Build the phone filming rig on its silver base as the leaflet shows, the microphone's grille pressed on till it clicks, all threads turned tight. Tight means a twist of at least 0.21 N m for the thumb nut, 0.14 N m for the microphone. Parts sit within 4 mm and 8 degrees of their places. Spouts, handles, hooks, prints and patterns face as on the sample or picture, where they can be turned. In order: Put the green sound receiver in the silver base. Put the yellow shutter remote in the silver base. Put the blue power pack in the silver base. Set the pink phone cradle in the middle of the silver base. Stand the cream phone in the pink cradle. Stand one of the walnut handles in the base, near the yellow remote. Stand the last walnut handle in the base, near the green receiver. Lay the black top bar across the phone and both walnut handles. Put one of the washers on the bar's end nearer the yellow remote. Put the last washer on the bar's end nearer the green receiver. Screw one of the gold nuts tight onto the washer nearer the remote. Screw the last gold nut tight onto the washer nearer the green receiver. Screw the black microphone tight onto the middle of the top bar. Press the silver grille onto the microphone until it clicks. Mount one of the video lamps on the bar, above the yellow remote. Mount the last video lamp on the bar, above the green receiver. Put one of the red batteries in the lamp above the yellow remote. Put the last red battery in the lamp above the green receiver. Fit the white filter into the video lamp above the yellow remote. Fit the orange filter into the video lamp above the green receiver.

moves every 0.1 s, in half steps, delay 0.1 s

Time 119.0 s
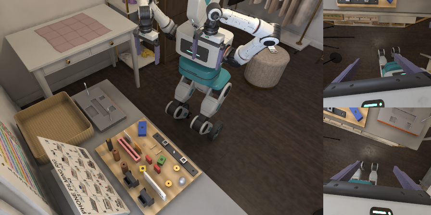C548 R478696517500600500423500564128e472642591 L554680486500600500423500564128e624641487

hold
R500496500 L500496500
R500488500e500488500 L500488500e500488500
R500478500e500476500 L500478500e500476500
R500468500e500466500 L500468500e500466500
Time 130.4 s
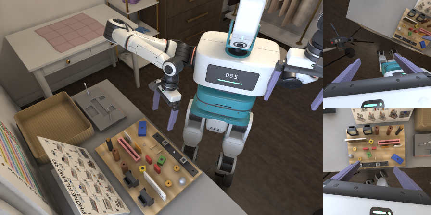C548 R499699410484598486451504587128e451623465 L600633372500600500405500531128e664593399

R497526475507482496460
R499562462509472494500
R499582456509466494460
R499586456509466494460e492542449
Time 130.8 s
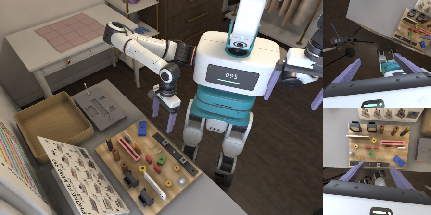C548 R499707404490599490438502578080e450627458 L600633372500600500405500531128e664593399

R498588458510466493472
R499588456510464493500
R498586458509466494500
R498584460507470493500e503550452
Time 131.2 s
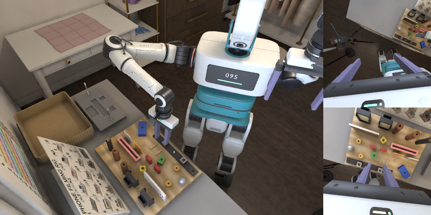C548 R498727394497600497419499559043e450636445 L600633372500600500405500531128e664594399

R499576470504478496500e502550462
R499568482501486496500e503538475
R500552492500492497500
R500536497
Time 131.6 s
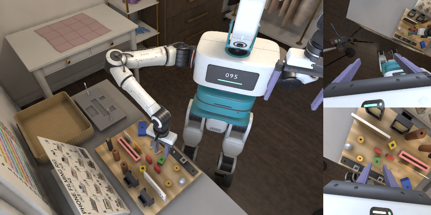C548 R498743389500600501412500547043e451645438 L600633372500600500405500531128e664594399

R501518499499500501500
R500506500
hold
hold
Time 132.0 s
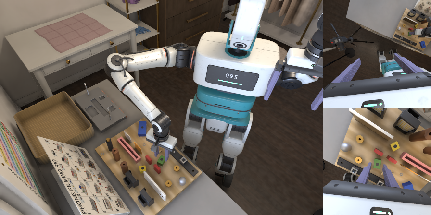C548 R498747389500600500411500546043e451646437 L600633372500600500405500531128e664594399

hold
R500512500500498500500
R500526500
R500532500500498500500
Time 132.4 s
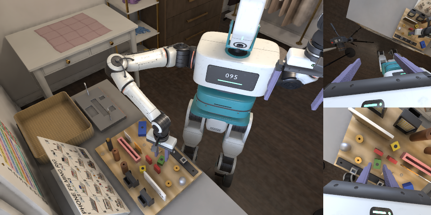C548 R498749389500600500411500545043e452647437 L600633372500600500405500531128e664594399

R500530500
R499526501e496524501
R500522500e494530506
R499514499e497516503 Le500500500
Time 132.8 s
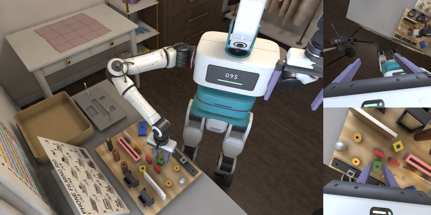C548 R498755389500600500411500545043e451652436 L600633372500600500405500531128e664594399

hold
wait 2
R500500500500500500483
hold
hold
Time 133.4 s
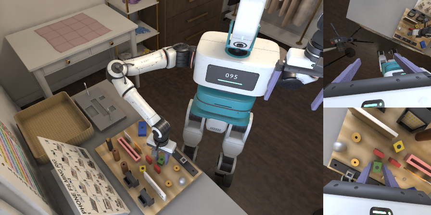C548 R498756389500600500411500545043e451653436 L600633372500600500405500531128e664594399

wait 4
R500500500500500500495
hold
hold
R500486500
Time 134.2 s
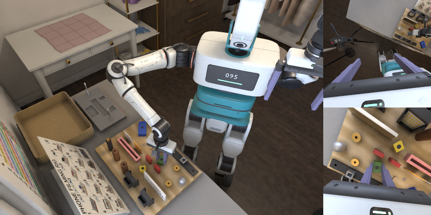C548 R498756389500600500411500545029e451653436 L600633372500600500405500531128e664594399

R499468501
R496448507500504500500
R488434517500510500500
R471438534500522500500
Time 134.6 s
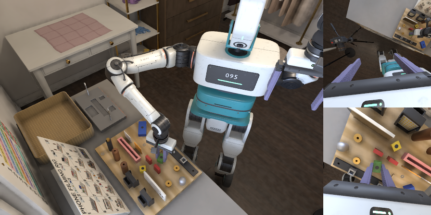C548 R497747390500600500412500547029e449649441 L600633372500600500405500531128e664594399

R458452549501532499500
R453474557501536499500
R451490559501536501500
R451498559501536501500
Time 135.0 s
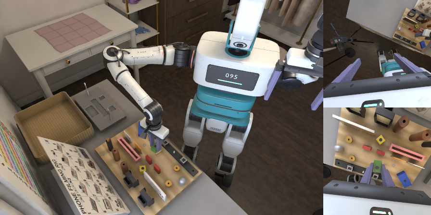C548 R489739399501600499423501564029e445648456 L600633372500600500405500531128e664594399

R451498559500536500500
R451500559501536501500
R451500559503536500500
R450498557501536501500
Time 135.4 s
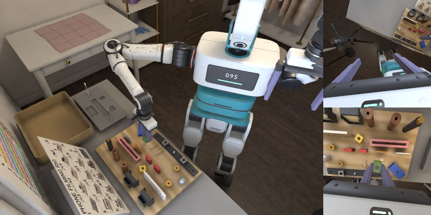C548 R477738413500600499447501584029e444655481 L600633372500600500405500531128e664594399

R451498559501538501500
R451500559500538500500
R450500557500536500500
R451498559501536501500
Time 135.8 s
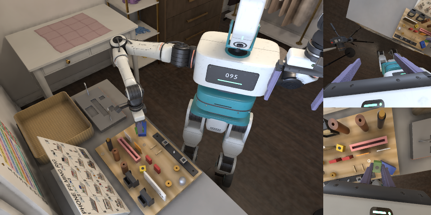C548 R466738426501600499473501596029e449662502 L600633372500600500405500531128e664594399

R451498559501536501500
R451500559501536501500
R451500559501536501500
R450498557501536501500e540522550
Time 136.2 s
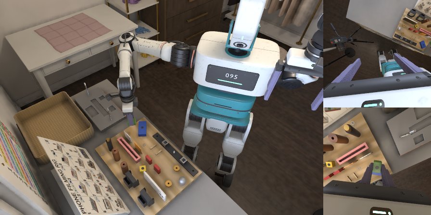C548 R457738437500600499497501600029e456665513 L600633372500600500405500531128e664594399

R451498556500538500500e539520543
R453500557501538499500e535516536
R451498559503536500500e534514534
R450498557501536501500e532510530
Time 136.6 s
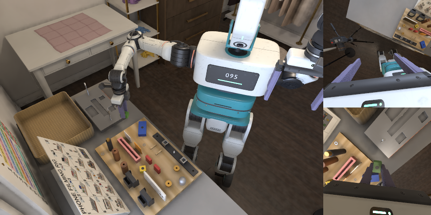C548 R444737452501600500529500596029e466670525 L600633372500600500405500531128e664594399

R451500559500536500500e531510526
R451498559500536500500
R453500557501536501500
R451506556501536501500e517508512
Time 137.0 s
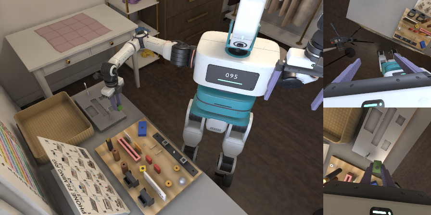C548 R433737465501600499554500584029e472672530 L600633372500600500405500531128e664593399

R451514556501536501500
R460528548501530501500
R470542535501522501500
R481548521501514501500e504508501
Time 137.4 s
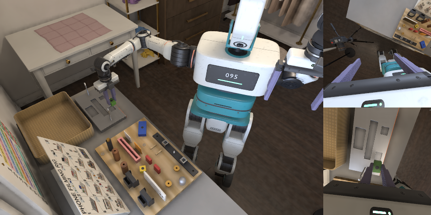C548 R424742476500600500573500569029e474673531 L600633372500600500405500531128e664593399

R491544511e506516500
R496538504499502501500e503508500
R499530501e499502499
R500516500e497502497
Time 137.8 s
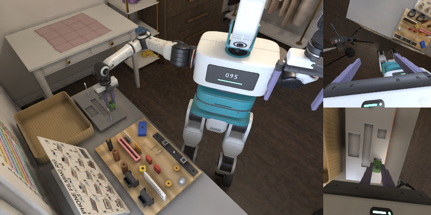C548 R422751478500600500576500565029e475675531 L600633372500600500405500531128e664594399

Re503506500
R500500500
hold
hold
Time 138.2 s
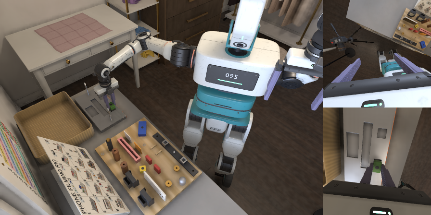C548 R422752478500600500576500565029e475675531 L600633372500600500405500531128e664593399

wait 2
R500502500
R499506499499502499500
R497510500
R500510500
R500510500
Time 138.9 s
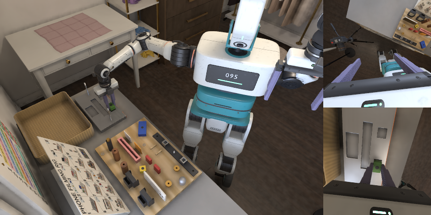C548 R422754478500600499577500564029e475676531 L600633372500600500405500531128e664593399

R500510500
R500510500
R500510500
R500508500
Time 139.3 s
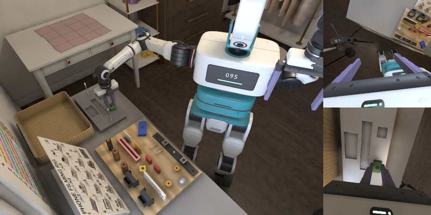C548 R422756478500600499577500564029e474676530 L600633372500600500405500531128e664593399

hold
hold
R500502500500500500514
hold
hold
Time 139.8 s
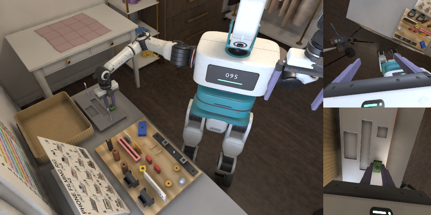C548 R422757478500600499577500564029e474676530 L600633372500600500405500531128e664593399

hold
hold
hold
R500492500
R500478500
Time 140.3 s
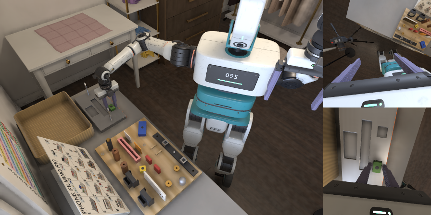C548 R422757478500600499577500564043e474676530 L600633372500600500405500531128e664593399

R500458500e504496504
R501440499e504496504
R504424493e501490504
R507412485500502500500e493486498
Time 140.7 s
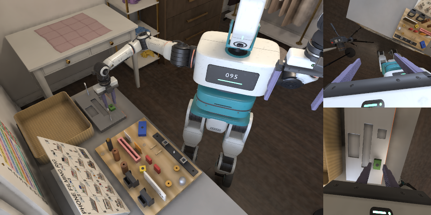C548 R422746478500600499577500564043e475674531 L600633372500600500405500531128e664593399

R516412468501506499500e483484491
R528424448501508499500e473482484
R536444428500510500500e466468480
R543470416500514500500
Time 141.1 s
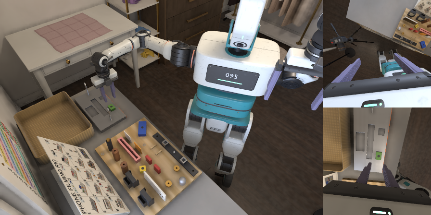C548 R426728469500600499580501561043e470669529 L600633372500600500405500531128e664594399

R548490409500514497500
R548504409500514497500
R548512409500514500500
R548512409499514501500
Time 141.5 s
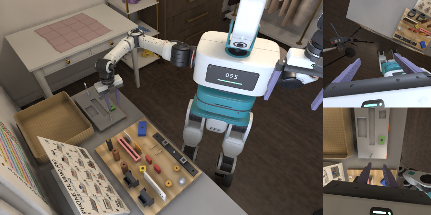C548 R435726452501600500585499553043e462666522 L600633372500600500405500531128e664593399

R548512409499514499500
R546514410499514499500
R546512410499516499500
R548512409499516499500
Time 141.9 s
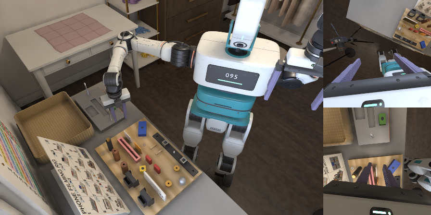C548 R447730429500600500591500542043e449660502 L600633372500600500405500531128e664593399

R548512409499514501500
R548512409499514501500
R546512410499514499500e484476398
R546512410499514499500
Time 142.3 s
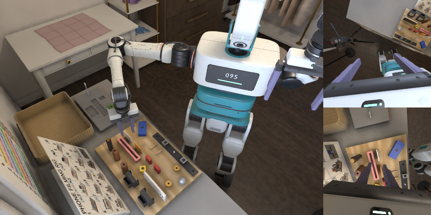C548 R458732409500600501595500532043e443655479 L600633372500600500405500531128e664593399

R546510407499514501500
R548512409499514501500
R544516413497514500500
R541524421499512499500e520492408
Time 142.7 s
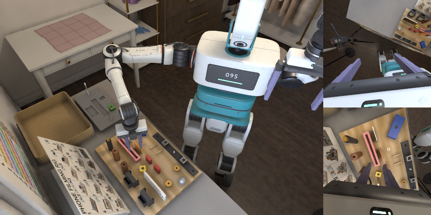C548 R469735389500600501598500521043e444652456 L600633372500600500405500531128e664593399

R533532437499510499500e519502425
R520542458497506500500e515510452
R510546482e507518476
R502540493e504514487
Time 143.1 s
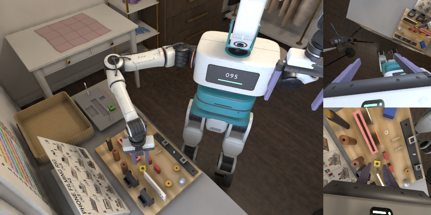C548 R475744378500600501599500515043e448654443 L600633372500600500405500531128e664594399

R500526497e503510492
hold
R500502500500502500500
hold
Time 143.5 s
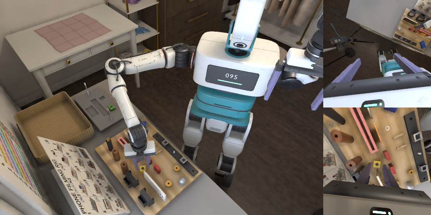C548 R475748377500600500599500515043e448655442 L600633372500600500405500531128e664594399

hold
hold
R500510500
R500522500
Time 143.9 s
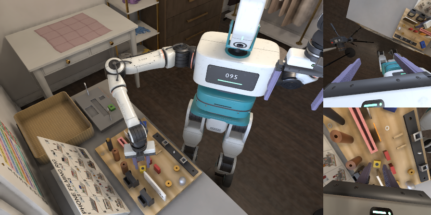C548 R475749377500600500599500514043e448656442 L600633372500600500405500531128e664594399

R500526500
R499526499
R499522499
R499520501
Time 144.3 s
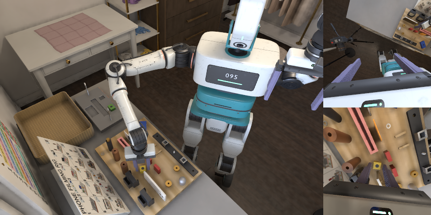C548 R475754377500600500599500514043e449658441 L600633372500600500405500531128e664594399

R500512500
hold
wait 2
R500500500500500500483
hold
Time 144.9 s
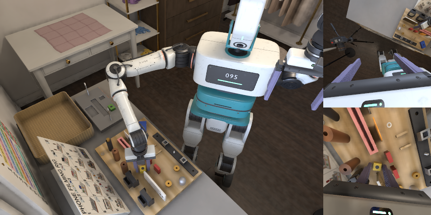C548 R475756377500600500599500514043e449659441 L600633372500600500405500531128e664594399

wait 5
R500500500500500500495
hold
hold
R500486500
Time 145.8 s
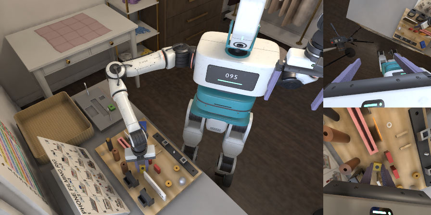C548 R475756377500600500599500514029e449659441 L600633372500600500405500531128e664594399

R500468500
R499444504
R493426513500498500500
R481418532500496500500
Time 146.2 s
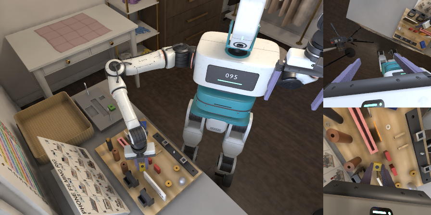C548 R475747377500600500599500514029e448654445 L600633372500600500405500531128e664594399

R470424555500494500500
R457444573501490499500
R449466586503488500500
R447480591503488500500
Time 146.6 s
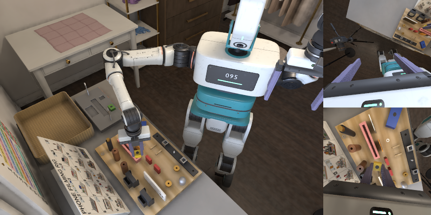C548 R467732390500600499598500520029e443652464 L600633372500600500405500531128e664594399

R447486594501488501500
R447488594500488500500
R447488594503488500500
R445488593503488500500
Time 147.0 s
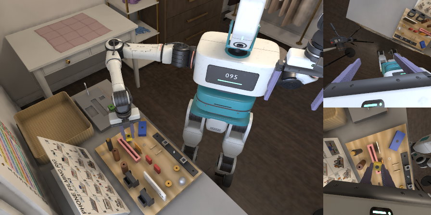C548 R455729411500600499596500529029e445657489 L600633372500600500405500531128e664594399

R447488591501488501500
R448488593501488501500
R445486593501488501500e540530575
R445488593503488500500e543532573
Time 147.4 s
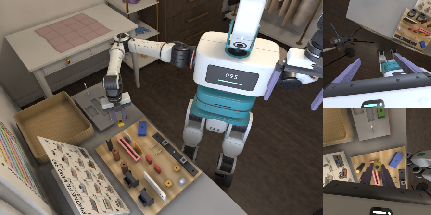C548 R443726431500600499592500538029e453663509 L600633372500600500405500531128e664593399

R445490593501488499500e543528561
R445488593503488500500
R445486593501488501500
R447488594501488501500
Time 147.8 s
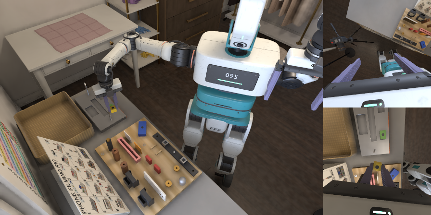C548 R431724452500600500588500547029e462667521 L600633372500600500405500531128e664593399

R447488594501488501500e533490537
R447488591501488501500e528476531
R447488591501488501500e522468526
R447494588501488501500e520480520
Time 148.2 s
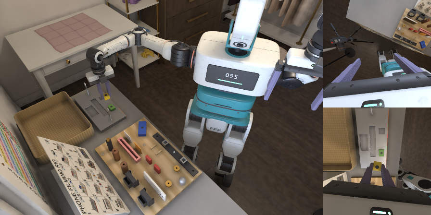C548 R419721472500600500584500554029e469663529 L600633372500600500405500531128e664594399

R451502584500488500500e515498513
R454516576500490500500
R460530567501492501500
R468540553503492503500
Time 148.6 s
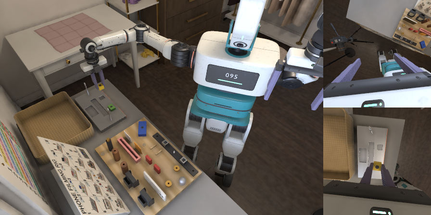C548 R408723490501600499579500561029e471663531 L600633372500600500405500531128e664593399

R475546541501494501500
R483550531e503514500
R487552521500498500500
R491550514
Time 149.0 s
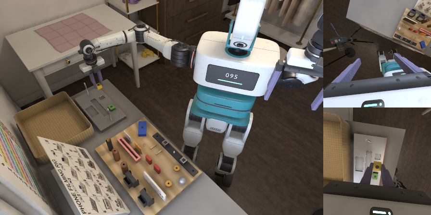C548 R404732498501600500577500564029e471664531 L600633372500600500405500531128e664593399

R494546508500498503500
R497542503
R500540503500500500500e500514497
R499538501e497516494
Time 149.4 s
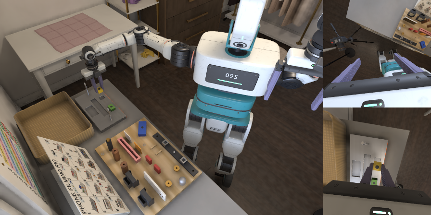C548 R402743501500600500576500565029e471667530 L600633372500600500405500531128e664593399

R497536500
R500534500
R500528500
R500516500
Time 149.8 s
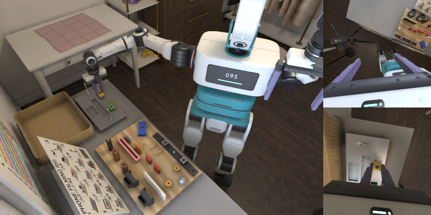C548 R402751501500600500576500565029e470669529 L600633372500600500405500531128e664593399

hold
hold
hold
R500500500
hold
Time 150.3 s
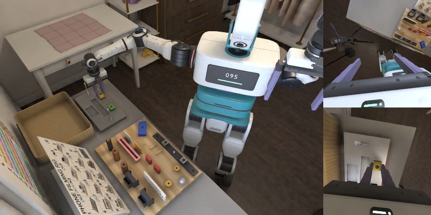C548 R402753501500600500576500565029e470669529 L600633372500600500405500531128e664593399

hold
R500502500
R503506500
R501508499
R501510499
R500512500
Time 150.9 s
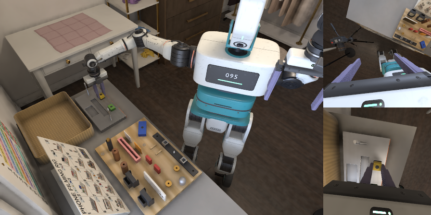C548 R402754501500600500576500565029e470669529 L600633372500600500405500531128e664593399

R500512500
R500510500
R500508500
R500506500
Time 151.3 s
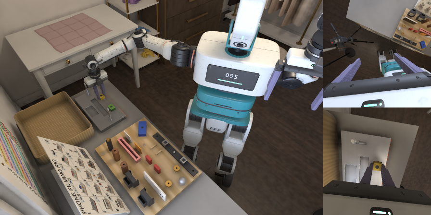C548 R403756501500600500576500565029e470670528 L600633372500600500405500531128e664593399

R500504500
hold
hold
R500502500499500499528
hold
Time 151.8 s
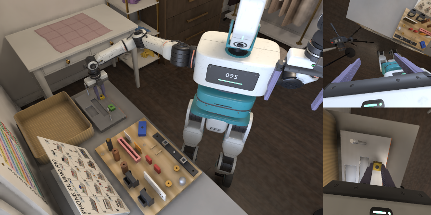C548 R403757501500600500576500565029e470670528 L600633372500600500405500531128e664593399

R500502500500500500500
hold
hold
hold
